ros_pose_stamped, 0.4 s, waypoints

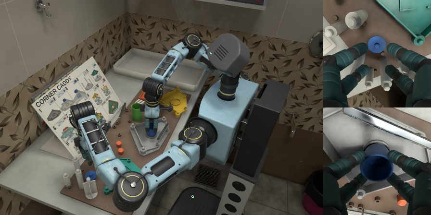R 334 86 79, 0 1 -100, -50 87 1, 28, tips 19 -22 130, 19 22 130, -19 21 130, -19 -22 131. L 409 394 122, 0 0 -100, -94 34 0, 25, tips 19 21 130, 19 -21 131, -19 -20 131, -19 20 131. Base. Camera -134 835 904, 38 -68 -63, -85 -52 4
right_pose: {position: {x: 0.3344, y: 0.0857, z: 0.0794}, orientation: {x: -0.257, y: 0.966, z: 0.004, w: 0.001}}
right_gripper: {position: 0.0278}
right_thumb: {thumb_x: 0.0191, thumb_y: -0.0222, thumb_z: 0.1301}
right_index: {index_x: 0.0186, index_y: 0.0218, index_z: 0.1303}
right_middle: {middle_x: -0.0186, middle_y: 0.0213, middle_z: 0.1302}
right_ring: {ring_x: -0.0186, ring_y: -0.0219, ring_z: 0.1305}
left_pose: {position: {x: 0.4090, y: 0.3940, z: 0.1220}, orientation: {x: 0.576, y: -0.818, z: 0.000, w: 0.002}}
left_gripper: {position: 0.0249}
left_thumb: {thumb_x: 0.0186, thumb_y: 0.0206, thumb_z: 0.1304}
left_index: {index_x: 0.0186, index_y: -0.0205, index_z: 0.1309}
left_middle: {middle_x: -0.0186, middle_y: -0.0201, middle_z: 0.1309}
left_ring: {ring_x: -0.0186, ring_y: 0.0200, ring_z: 0.1309}
base: {forward: 0.0000, left: 0.0000, turn_left: 0.000}

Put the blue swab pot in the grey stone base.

right_pose: {position: {x: 0.3344, y: 0.0868, z: 0.0686}, orientation: {x: -0.257, y: 0.966, z: 0.002, w: -0.003}}
right_gripper: {position: 0.0126}
right_thumb: {thumb_x: 0.0183, thumb_y: -0.0178, thumb_z: 0.1289}
right_index: {index_x: 0.0196, index_y: 0.0123, index_z: 0.1272}
right_middle: {middle_x: -0.0176, middle_y: 0.0127, middle_z: 0.1282}
right_ring: {ring_x: -0.0176, ring_y: -0.0118, ring_z: 0.1275}
left_pose: {position: {x: 0.4090, y: 0.3939, z: 0.1220}, orientation: {x: 0.577, y: -0.817, z: -0.001, w: 0.001}}
left_gripper: {position: 0.0248}
left_thumb: {thumb_x: 0.0186, thumb_y: 0.0201, thumb_z: 0.1304}
left_index: {index_x: 0.0186, index_y: -0.0203, index_z: 0.1308}
left_middle: {middle_x: -0.0186, middle_y: -0.0208, middle_z: 0.1309}
left_ring: {ring_x: -0.0186, ring_y: 0.0209, ring_z: 0.1309}
base: {forward: 0.0000, left: -0.0001, turn_left: 0.000}
